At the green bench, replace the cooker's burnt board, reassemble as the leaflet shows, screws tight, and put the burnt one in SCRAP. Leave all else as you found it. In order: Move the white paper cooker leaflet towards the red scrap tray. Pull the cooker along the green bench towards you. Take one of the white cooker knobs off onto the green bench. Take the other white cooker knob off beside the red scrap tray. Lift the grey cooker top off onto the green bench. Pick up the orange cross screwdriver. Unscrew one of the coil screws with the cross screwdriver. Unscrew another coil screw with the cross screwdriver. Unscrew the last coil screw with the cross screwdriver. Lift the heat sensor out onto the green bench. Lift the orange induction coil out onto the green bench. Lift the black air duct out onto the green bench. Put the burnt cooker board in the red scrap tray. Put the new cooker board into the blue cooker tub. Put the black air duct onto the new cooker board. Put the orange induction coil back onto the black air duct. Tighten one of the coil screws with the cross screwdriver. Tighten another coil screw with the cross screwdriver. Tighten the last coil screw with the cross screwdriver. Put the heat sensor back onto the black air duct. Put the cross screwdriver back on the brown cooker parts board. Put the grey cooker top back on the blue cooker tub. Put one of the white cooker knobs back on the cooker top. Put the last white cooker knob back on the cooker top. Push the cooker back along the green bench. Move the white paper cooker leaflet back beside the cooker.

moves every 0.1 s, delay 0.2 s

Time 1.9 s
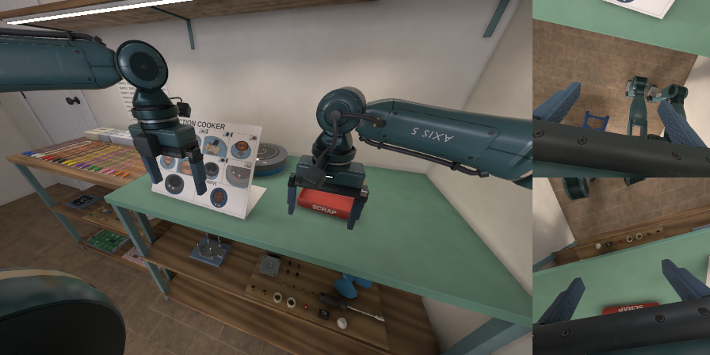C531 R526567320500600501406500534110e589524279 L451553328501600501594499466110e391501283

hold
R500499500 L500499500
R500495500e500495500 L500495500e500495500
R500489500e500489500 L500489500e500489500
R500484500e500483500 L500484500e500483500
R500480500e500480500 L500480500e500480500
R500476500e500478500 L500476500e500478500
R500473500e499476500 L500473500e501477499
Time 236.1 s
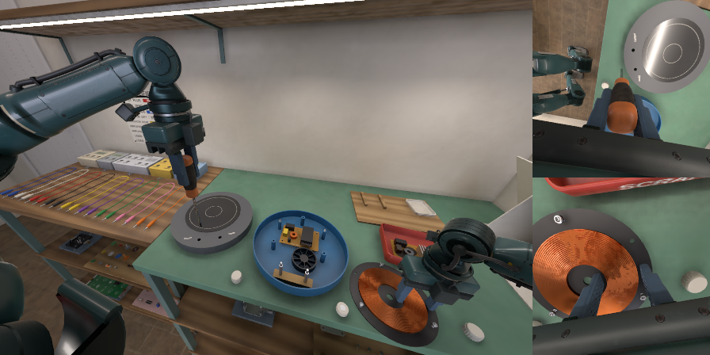C531 R587618304500600500597500475053e626552241 L456552333501600500524500597029e393525303

hold
R500500500500500500497
hold
hold
hold
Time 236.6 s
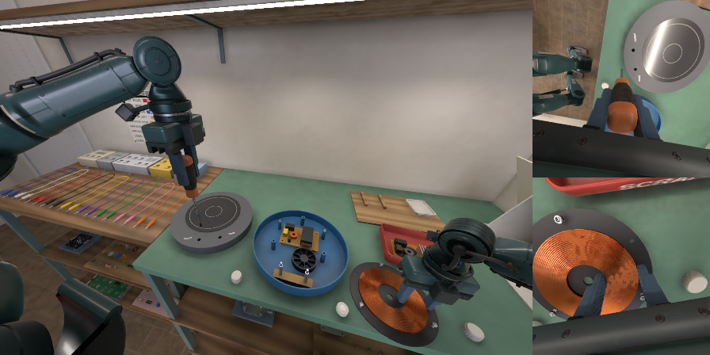C531 R587618304500600500597500475045e626552241 L456552333501600500524500597029e393525303

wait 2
R500500500500500500490
R500500500500500500490
R500500500500500500490
R500499500
R500494500
R500488500
R500483501
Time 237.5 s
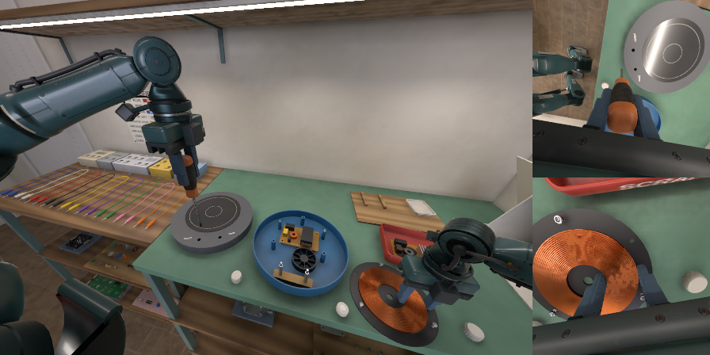C531 R587618304500600500597500475045e626552241 L456552333501600500524500597029e393525302

R500483500
R500489500
hold
hold
R499474502
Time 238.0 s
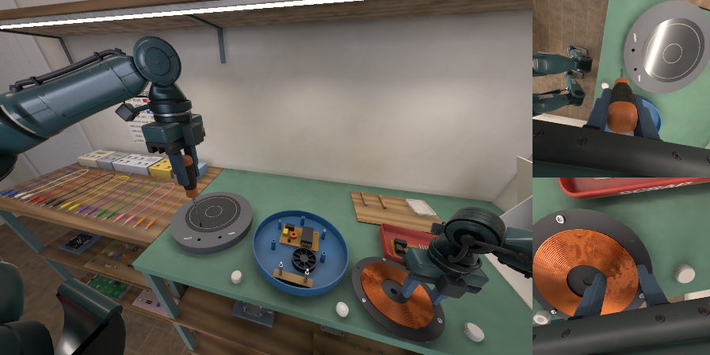C531 R587612304501600500597499475045e627550241 L456552333501600500524500597029e393525302

R495453505
R481453515501500501500
R466471525
R456487533500501501500
R452495536e469495548
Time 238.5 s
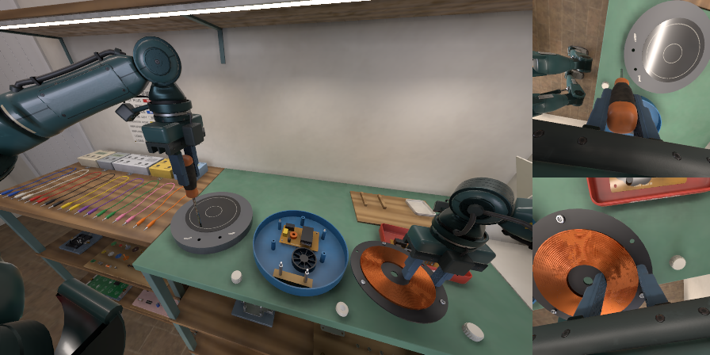C531 R582597308500600500597500475045e626545244 L456552333501600500524500597029e393525303

R451499536
R451499536
R451499536501501501500
R451500536
R451501536
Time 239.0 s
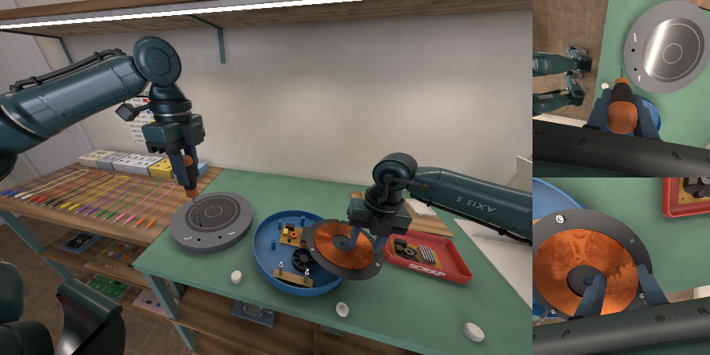C531 R555595328500600500597500474045e604543272 L456552333500600500524500597029e393525302

R454505534
R470515522501501500500
R488524509
R498518502
hold
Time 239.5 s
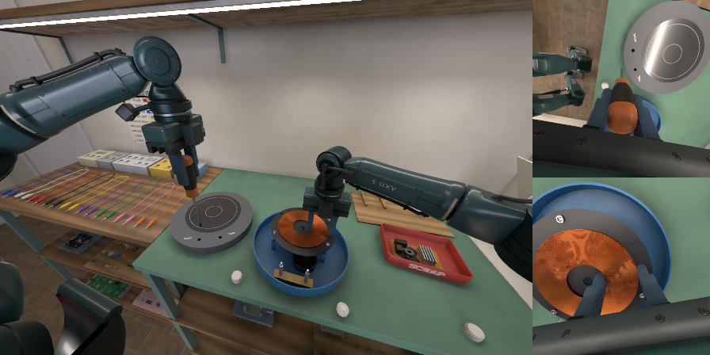C531 R536601341501600500596499472045e585546283 L456552333501600500524500597029e393525302

R500499501
R500499500
R500499500500500501500
hold
R500500500
R500501500
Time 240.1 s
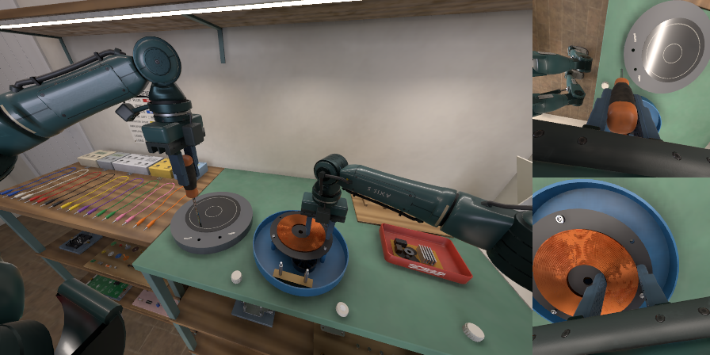C531 R536603341500600500596500472045e584547283 L456552333501600500524500597029e393525302

R500503500
R500503500
R500504500
R500504500
R500505500
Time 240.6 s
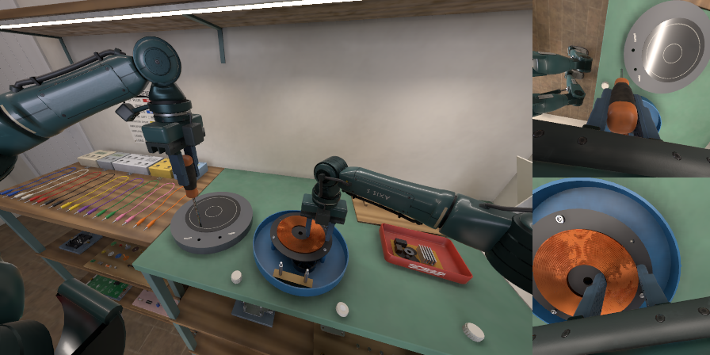C531 R536605341500600500596500473045e584548283 L456552333501600500524500597029e393525302

R500504500
R500502500
hold
hold
R500499500
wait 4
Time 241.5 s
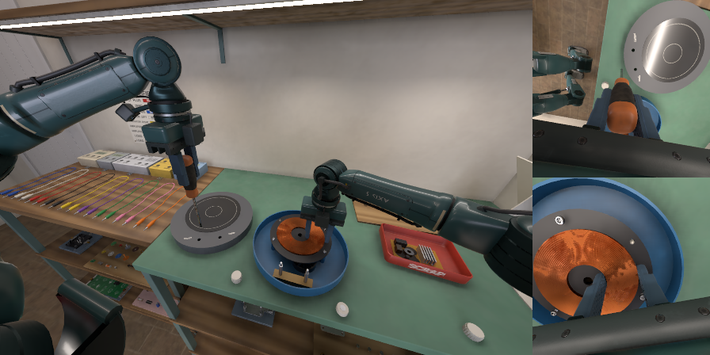C531 R536607342500600500596500473045e584549283 L456552333501600500524500597029e393525302

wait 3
R500500500500500500510
R500500500500500500509
hold
hold
R500498500
R501482500500500499500
R501465500 L503500500
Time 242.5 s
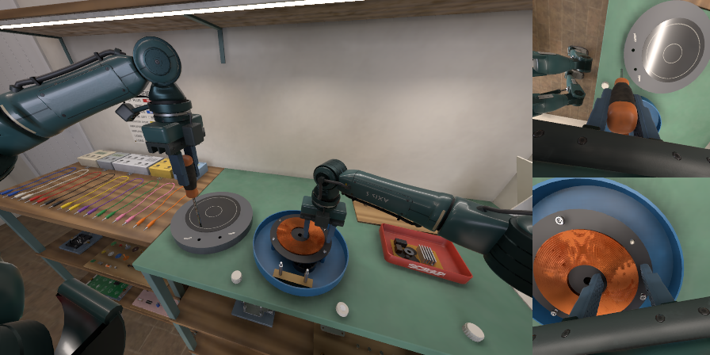C531 R536606342500600500596500473054e584549283 L456552333501600500524500597029e393525303

R503466497500499500500 L521503503500504500500
R508479492500498500500 L543508506500509500500
R524487478500494500500 L556510508500512501500
R540488463500489500500 L558510508500512500500
R549488454500486500500 L557510507500512499500e545489523
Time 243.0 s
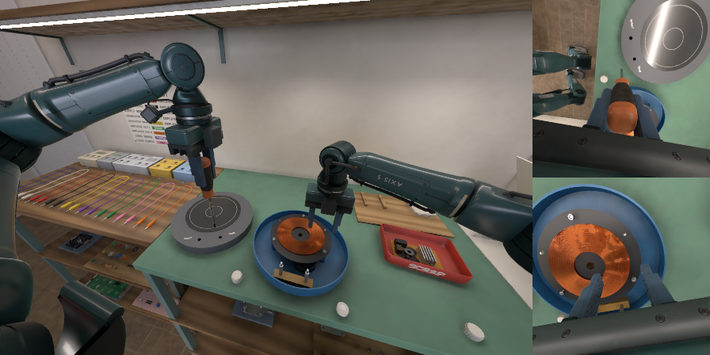C531 R541593337501600501597500477054e590542281 L470555335500600500534500594029e403521310

R551488451499486500500 L557511508500512499500
R550488451499486500500 L557511509501512500500
R551488451499486500500 L555510508501511500500
R551488451499486500500 L537506505501507500500
R550488451499486500500 L515502502500503499500
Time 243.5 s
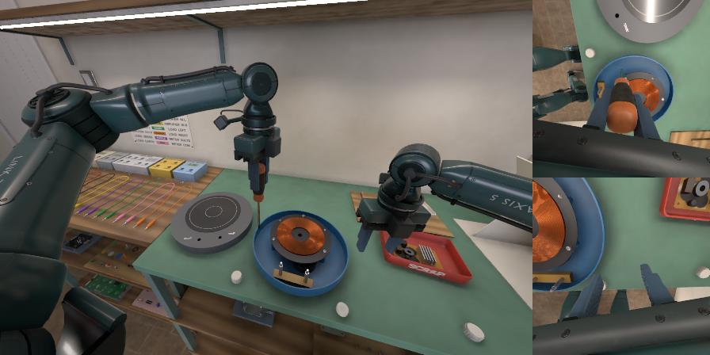C531 R567587313500600501600500501054e617541257 L500560340499600500553501585029e428518321

R549488451499486500500
R550488451499486500500
R551489451499485500500
R549489453498486500500
R532493468498491500500
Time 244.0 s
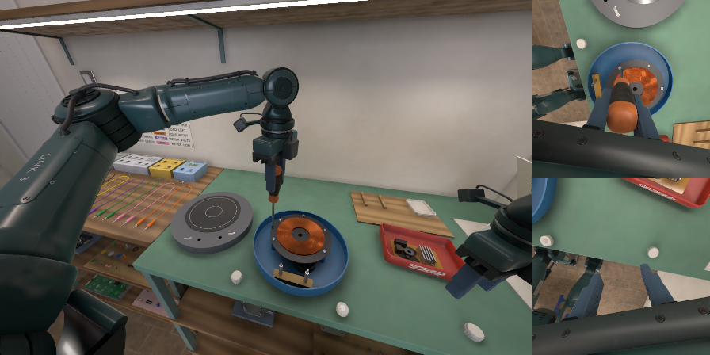C531 R593581288500600501596500526054e631541224 L503561340500600500555500583029e431519322

R513497487
hold
hold
L502511496
L504522494
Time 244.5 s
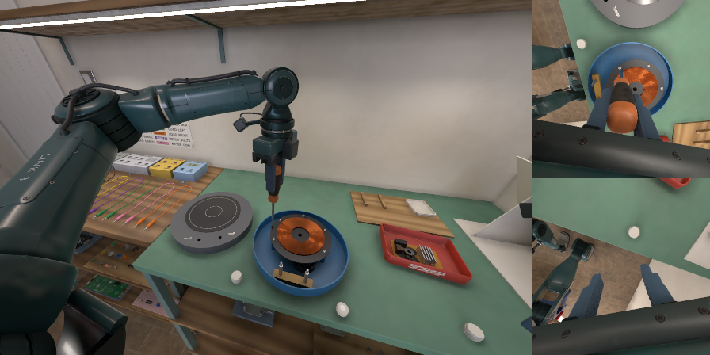C531 R601579280500600500594500534054e632542213 L503561340500600500555500583029e432518322

L502523495
L501516498500504500500
L500509499500524500500e499504501
L499506500500546500500e499505501
L499503500499558500500e499508502
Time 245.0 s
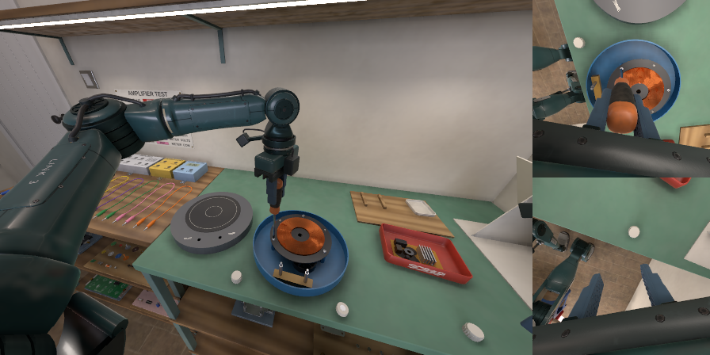C531 R601579280500600500594500534054e632542214 L504570339500600500566500575029e431522324

L498503500499560500500
L498503501499561500500
L499503501500560500500e500508502
L499503501500560500500
L499502501500561500500e499505501
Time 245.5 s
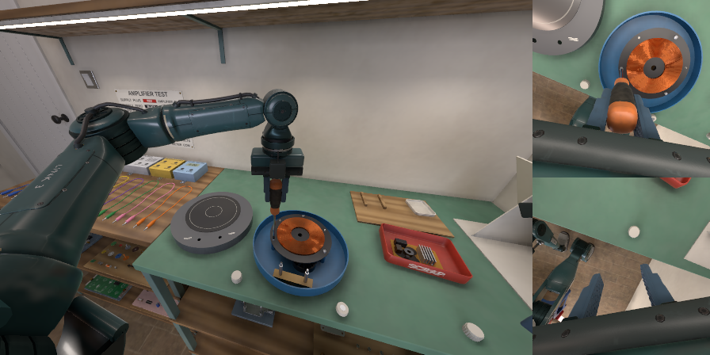C531 R601579280500600500594500534054e632542214 L504570339500600500598500479029e431526325

L499502502500561500500
L500502502499561500500
L500502502499560500500e499506501
L500502501500560500500
L500502501500560499500
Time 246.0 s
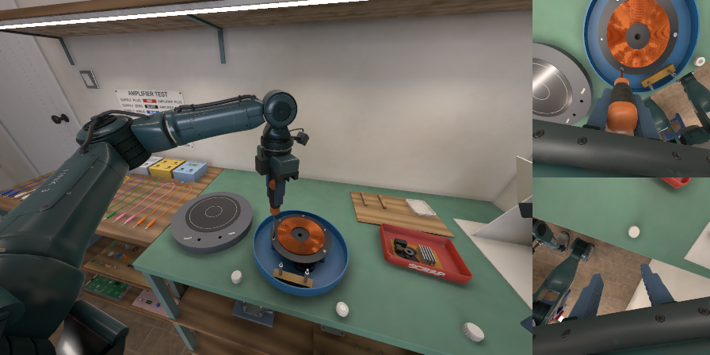C531 R601579280500600500594500534054e632542214 L503570339500600500526500403029e431529325

L501502501500560500500
L501502502499561500500e501505501
L501502501499561500500
L501502501499561499500
L502502500500561500500e501504501
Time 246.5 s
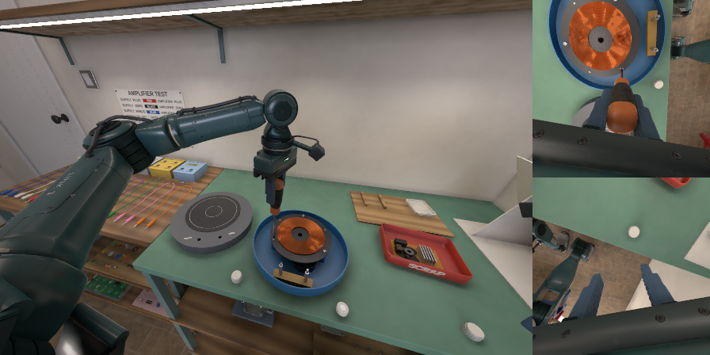C531 R601579280500600500594500534054e632541214 L504570340500600500427500432029e432532326

L502502500499560500500
L502502500499560500500
L501502500499561499500e501505501
L501502499499557499500e499494499
L501502499500537500500
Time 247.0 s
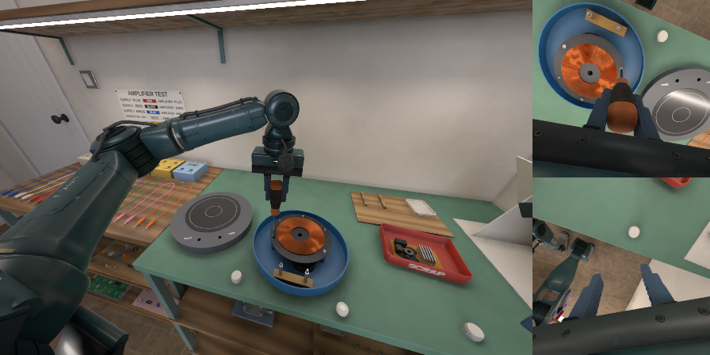C531 R601579280500600500594500534054e632542214 L504570340499600500403499523029e433534327

L500502499500514500500
L500502500
hold
hold
L500499500
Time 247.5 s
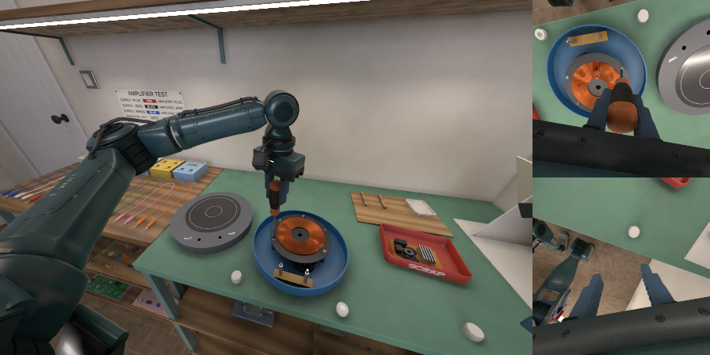C531 R601579280500600500594500534054e632542214 L504570339500600500422500562029e433532326

L500496500500496500500
L500495500500476500500
L500496501500454500500e498492498
L499498501500442500500e498491498
L498499500500440500500
L499500500501440500500
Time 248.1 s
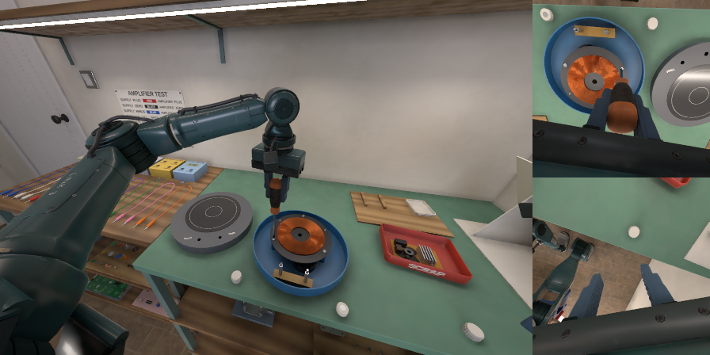C531 R601579280500600500594500534054e632542214 L504569340500600500406500533029e433531326

L499500500501440500500e498494498
L499500500500440500500
L499499499500439500500
L499500499500439500500e498492498
L499500499501440500500
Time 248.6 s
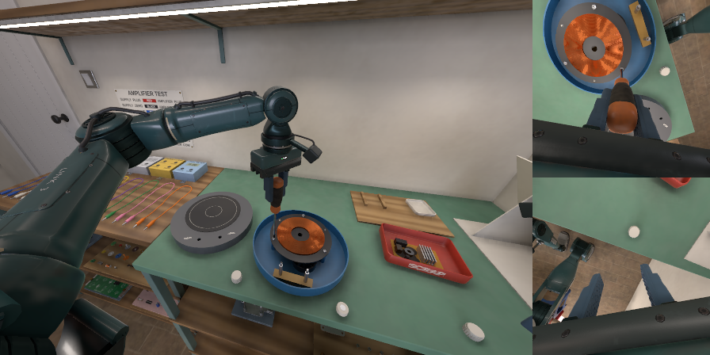C531 R601579280500600500594501534054e632542214 L504568340500600500427500432029e431527325

L499499499501440500500
L499500499500440500500e499494498
L500500499500439500500
L501499499500439500500e500491497
L501500499500440500500
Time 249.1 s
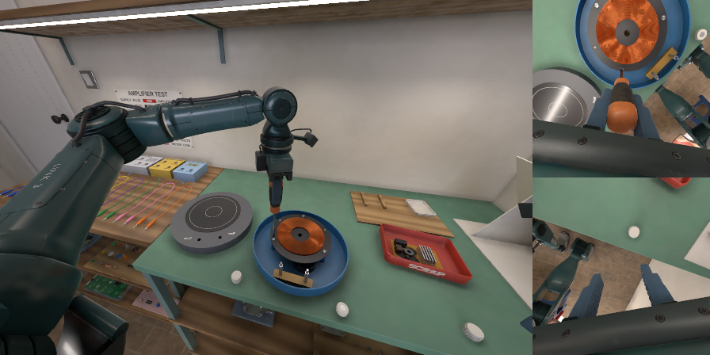C531 R601579280500600500594500534054e632542214 L503569339500600500527500404029e431524324

L501500499501440500500
L501500499501439500500e500490497
L501499499501439500500
L501499500500440500500
L501500500500440500500e501491497
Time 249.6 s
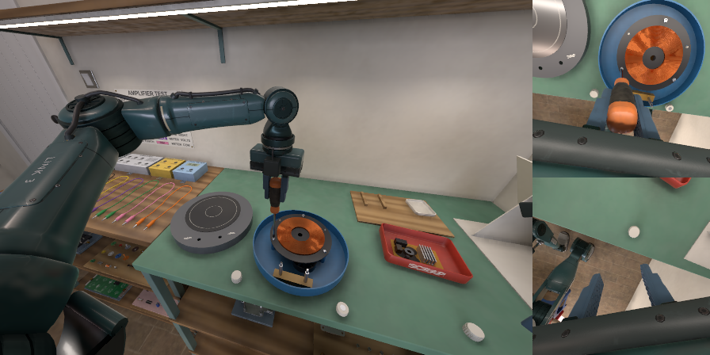C531 R601579280500600500594500534054e632541214 L504569338500600500600500491029e431519322

L501501500501440500500
L501502500501444500500
L501505500500464500500
L500507501500490499500
L499505500500522500500e498502500
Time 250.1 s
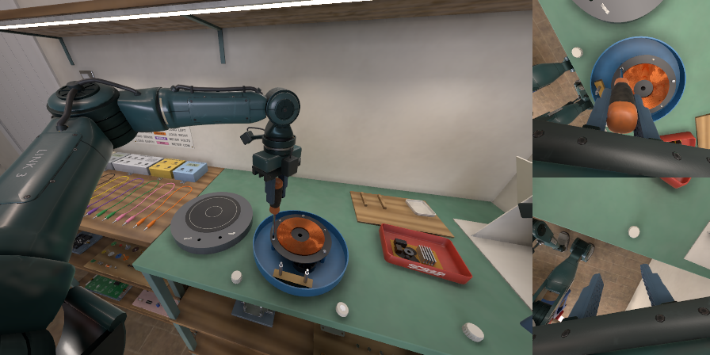C531 R601579280500600500594500534054e632542214 L504569339500600500565500576029e431516322

L499504500500546500500e499504501
L499504500499558500500
L498504500499561500500
L498504500500562500500
L499504500500561500500e499509503
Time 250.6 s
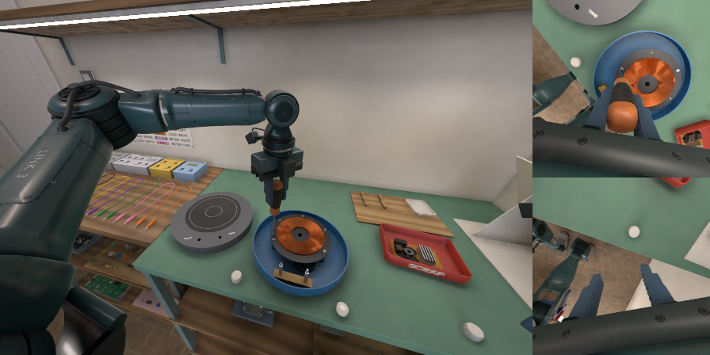C531 R601579280500600500594500534054e632542214 L504570339500600500594500533029e431519322

L499504501499561500500e500507502
L499504502499562500500e501509503
L499504502500562500500e499510503
L499504502500562500500e499510503
L500504502500561500500e499508502
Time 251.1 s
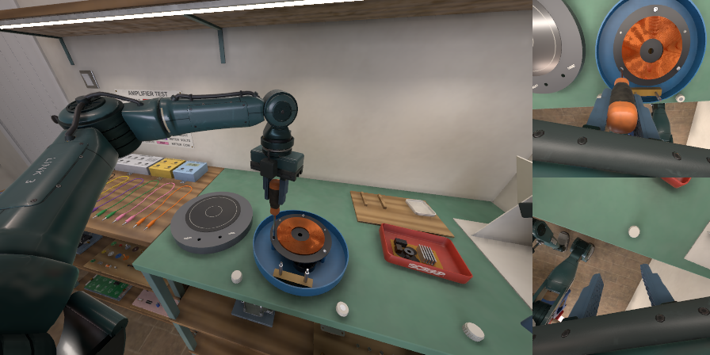C531 R601579280500600500594500534054e632541214 L504570339500600500573500432029e430523324

L500504502499562500500
L501504502499561500500
L501504501500561500500
L501504501500562499500e500508502
L501504501499561499500e499505501
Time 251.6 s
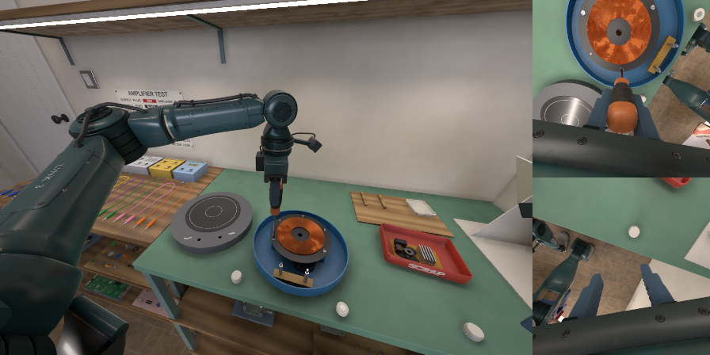C531 R601579280500600500594500534054e632542214 L504570339499600500484500401029e431526325

L501504501499561499500e499506501
L502504500499561500500e501508502
L502504500499562500500e501508502
L501504500499562500500e502508502
L501504500499562499500e499507501
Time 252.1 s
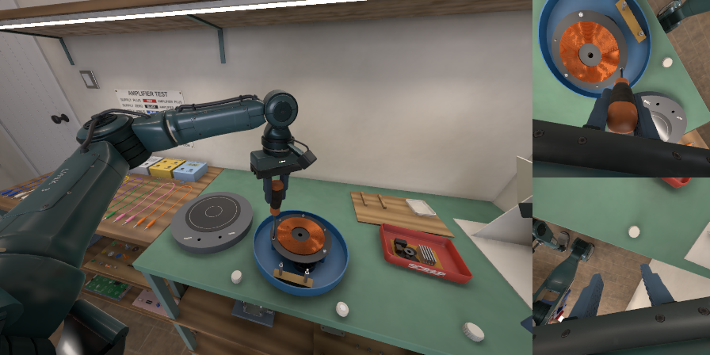C531 R601579280500600500594500534054e632542214 L504570340499600500402499479029e432529326

L501503499499557499500
L501499500499537500500
L501496500499512500500
L500495500500480500500
L499496500501455500500
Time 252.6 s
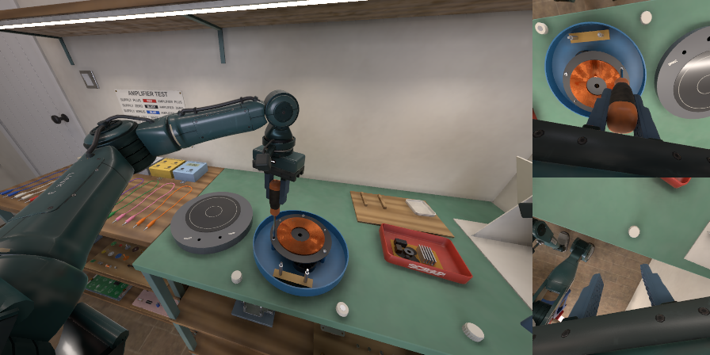C531 R601579280500600500594500534054e632542214 L505570340500600500420500561029e433531326

L498498500501442500500e497493498
L499500500500440500500
L499500500500439500500
L499500500500440500500e498493498
L499499500501440500500
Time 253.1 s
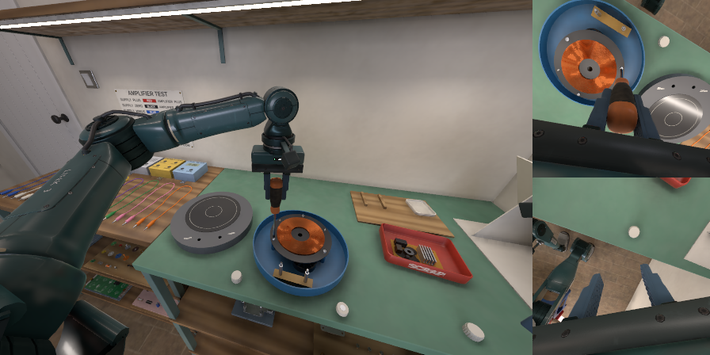C531 R601579280500600500594500534054e632542214 L504569340500600500402500479029e432529325

L499499500501440500500
L499500499500439500500e498493498
L499500499500439500500
L499500499500441500500
L500500499501441500500e499491497
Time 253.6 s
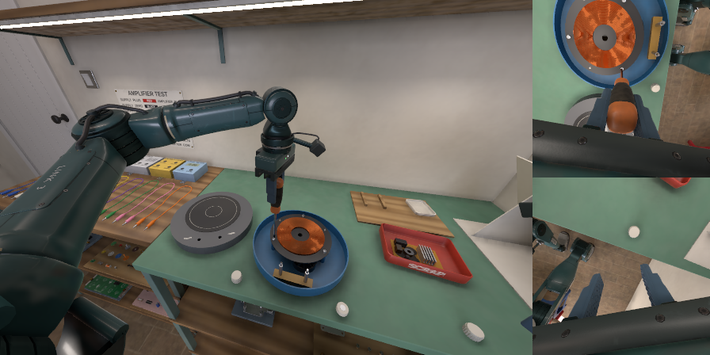C531 R601579280500600500594500534054e632542214 L504569339500600500474500403029e431525324

L500500499501440500500
L500499499500439500500
L501500499500440500500e500493498
L501500499500439500500
L501499499501440500500e500491497
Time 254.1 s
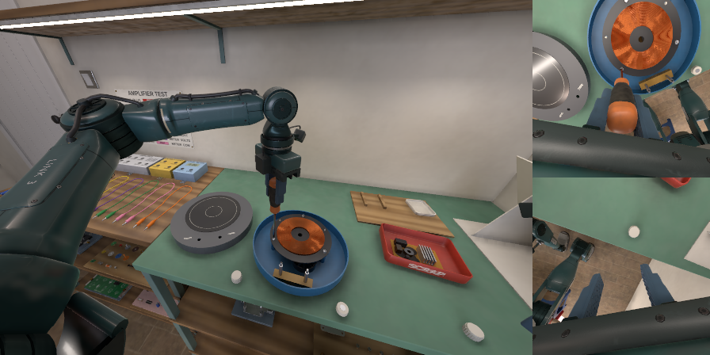C531 R601579280500600500594500534054e632542214 L503569339500600500565500424029e430522323

L501500499501440500500
L501500500500439500500e501490496
L501500500500440500500
L501500500501440500500
L501501500501444500500e501491497
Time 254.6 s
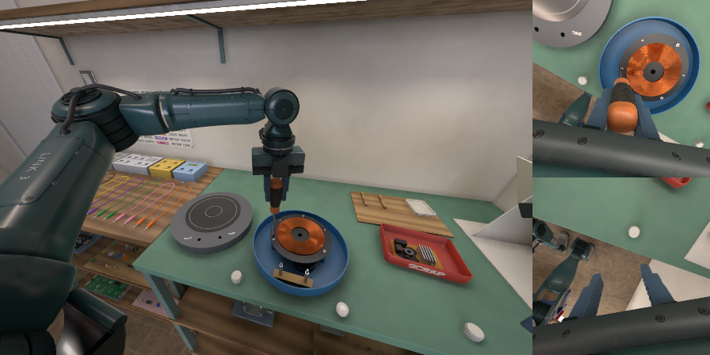C531 R601579280500600500594500534054e632542214 L504569339500600500594500533029e431516321

L501501500500464500500
hold
hold
hold
L499503500
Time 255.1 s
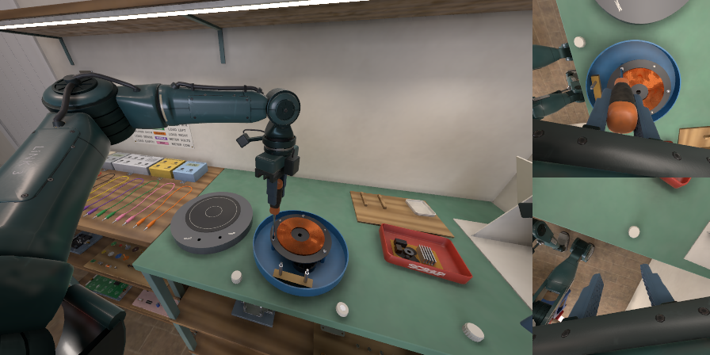C531 R601579280500600500594500534054e632542214 L505569339500600500555501583029e432514321

L499507500500504500500
L499506500500524500500
L499504500499546500500e499508503
L499504500499558500500e498509503
L499504500499560500500e498510503
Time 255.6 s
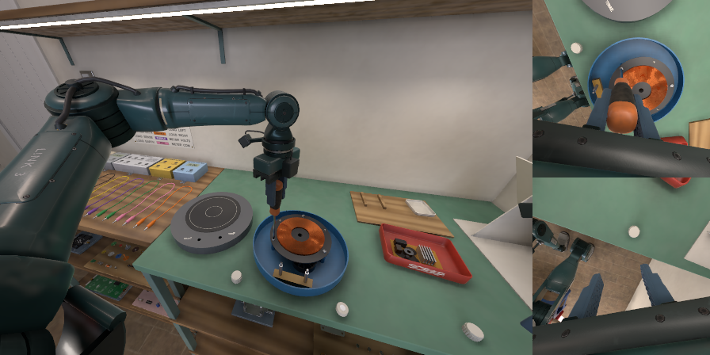C531 R601579280500600500594500534054e632542214 L504570339500600500579500561029e431516322

L499504500500561500500e498510503
L499504501500561500500e498510503
L499504501500561500500e499509503
L499504501499562500500
L499504502499562500500
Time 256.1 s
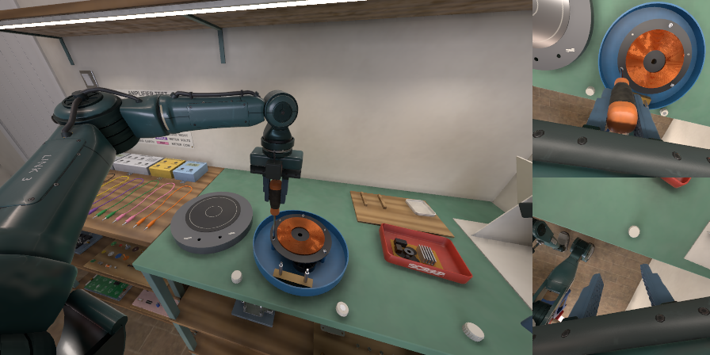C531 R601579280500600500594500534054e632542214 L504570339500600500595500469029e431519323

L499504502500561500500
L500504502500561500500e499508502
L500504502500561500500e500507502
L501504502500561500500e500507502
L501504502499561500500e500507502
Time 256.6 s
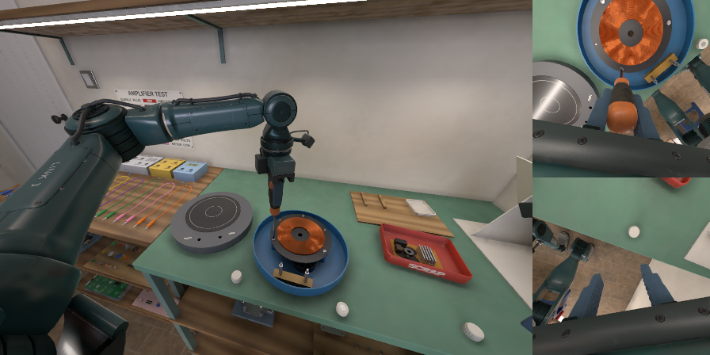C531 R601579280500600500594500534054e632542214 L503570339500600500505500400029e431525324

L501504501499561500500e501507502
L501504501500560499500e500508502
L501504500500562499500e500509502
L502504501499562500500e501508502
L502504500499561500500e502507502
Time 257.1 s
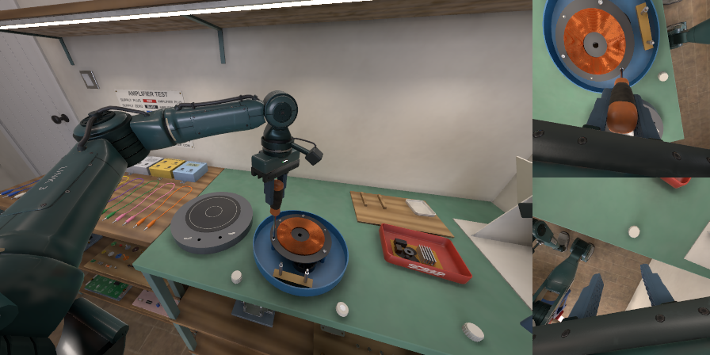C531 R601579280500600500594500534054e632542214 L504570340500600500414500449029e431528325

L502504500499561500500e502508502
L501504499499562499500e499507501
L501503499499557500500
L501499499499537500500
L500496500499510500500
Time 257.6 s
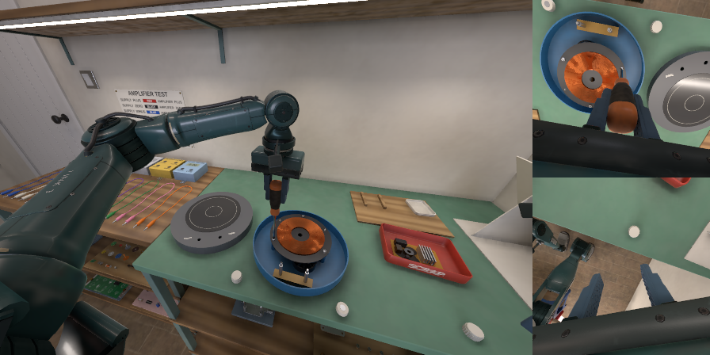C531 R601579280500600500594500534054e632542214 L504570340500600500414500552029e432530326

L500495500500479499500
L499496500501454500500
L499498500500442500500e498492498
L499500501500440500500
L499500501501440500500
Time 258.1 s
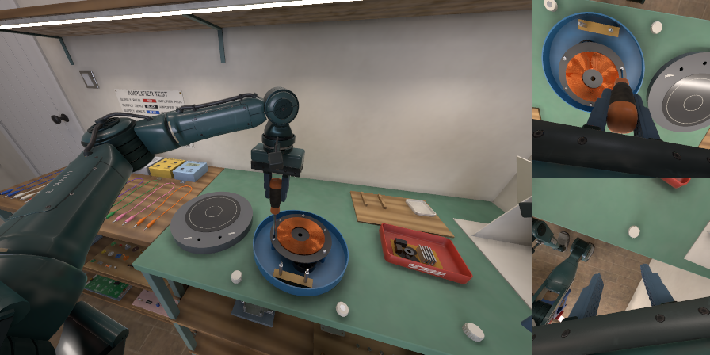C531 R601579280500600500594500534054e632542214 L504569339500600500401500512029e432529325

L499500500500441500500e499493498
L499499499500440500500
L499499499500439500500
L499500499500439500500e498493498
L499500499500439500500
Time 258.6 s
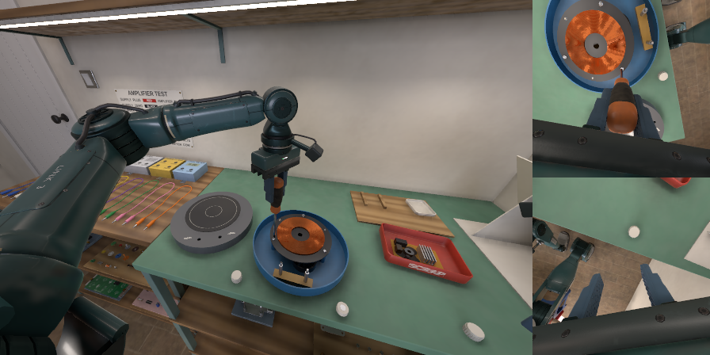C531 R601579280500600500594500534054e632541214 L504568339500600500443500418029e431526325

L499500499501440500500
L500500499501440500500e500493498
L500500499500439500500
L500499499500439500500e500490497
L500500499500440500500
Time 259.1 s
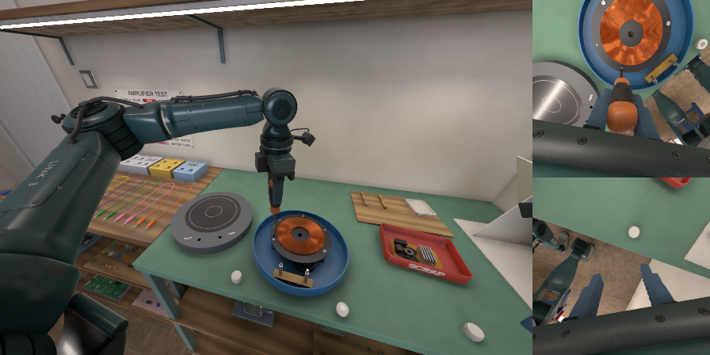C531 R601579280500600500594500534054e632542214 L503569339500600500548500412029e430522323

L501500499500440500500
L501500499500440500500e501491497
L501499500501440500500
L501499500501440500500
L502500499500440500500e502490496
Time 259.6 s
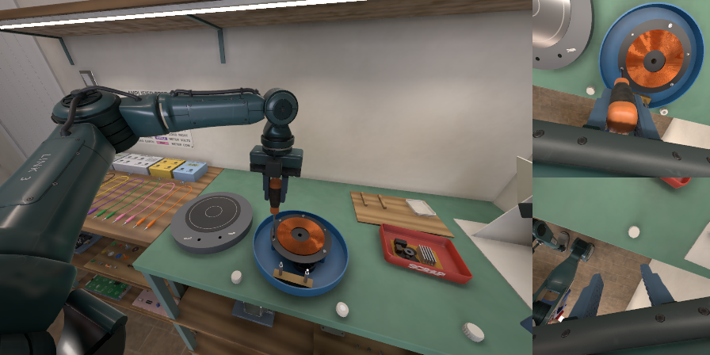C531 R601579280500600500594500534054e632542214 L504569339500600500600500501029e431518322

L501501500500440500500
L501502500501444500500
L500505501501463500500
R500500500 L500506500500489500500
L499505500500522500500e499503501
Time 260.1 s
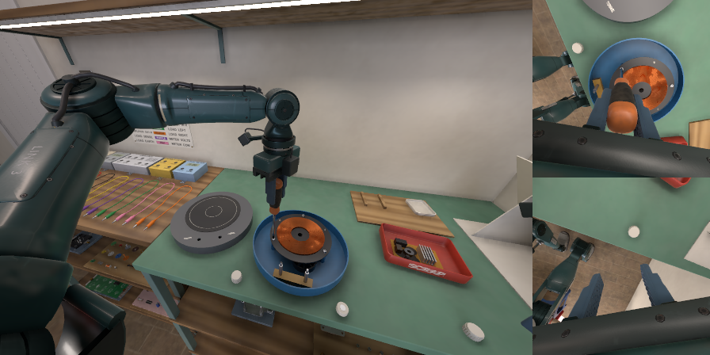C531 R601579280500600500594500534054e632542214 L504569339500600500559500580029e432514321

L499504499499547500500e499505502
L499504500499559500500
L499504500499561500500
L498504500499561500500
L498504501499562500500e498510503
